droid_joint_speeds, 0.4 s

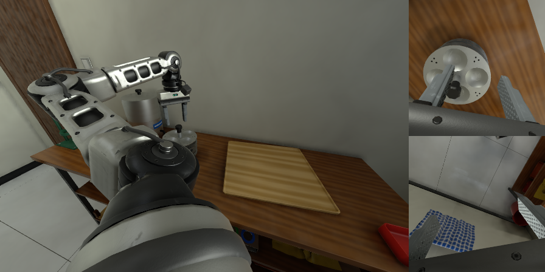R joints 3 143 23 79 -36 116 -168, 303 -353 514, 0 0 -100, 0 100 0, 110. L joints 73 131 -63 100 -76 101 -106, 119 606 255, 0 0 -100, -98 -19 0, 61. Torso joints 407. Base. Head 72 31. Camera 68 86 484, 27 82 -51, 95 -31 0

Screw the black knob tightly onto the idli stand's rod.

done
